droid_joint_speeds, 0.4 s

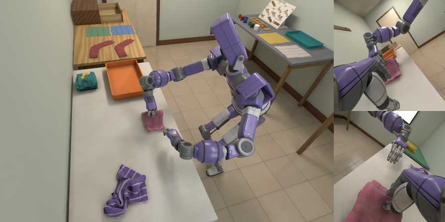R joints 96 13 -43 61 78 -88 -56, 605 -20 86, -1 0 -100, 0 100 0, 4, tips 15 30 125, 21 50 125, 8 50 126, -13 48 122. L joints 79 52 -46 80 123 -68 -75, 544 192 72, 7 -43 -90, -15 89 -43, 59, tips 15 -10 125, 21 -84 126, 4 -83 126, -13 -85 122. Torso joints 345. Base. Camera 820 857 1034, -23 -66 -71, -96 28 5

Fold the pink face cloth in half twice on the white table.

[0.08, 0.02, 0.04, 0.11, 0.03, -0.11, 0.14, 1.00, 0.000, 0.000, 0.000, 0.000, 0.000, 0.000, 0.000, 0.000, 0.000, 0.000, 0.000, 0.000, 0.00, 0.00, 0.00, 0.00, 0.00, 0.00, 0.00, 0.38, 0.000, 0.000, 0.000, 0.000, 0.000, 0.000, 0.000, 0.000, 0.000, 0.000, 0.000, 0.000, 0.000, 0.000, 0.000, 0.000]
